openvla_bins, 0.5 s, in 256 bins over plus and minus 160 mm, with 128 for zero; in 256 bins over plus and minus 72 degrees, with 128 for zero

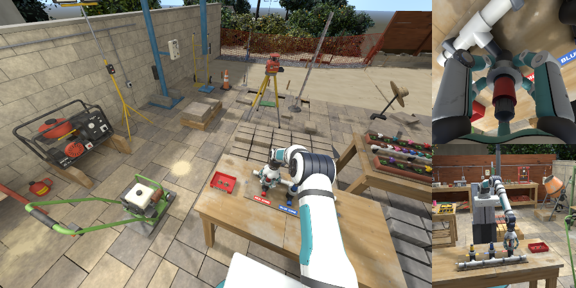R 341 243 1047, 0 72 69, -43 62 -65, 58, tips 0 -37 146, 35 -12 147, 22 30 147, -22 30 147, -36 -12 146. Base. Camera 981, 0 -72 -69

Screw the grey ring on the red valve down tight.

128 129 129 127 162 160 59 128 147 119 102 137 114 113 107 115 144 106 114 154 136 114 128 128 128
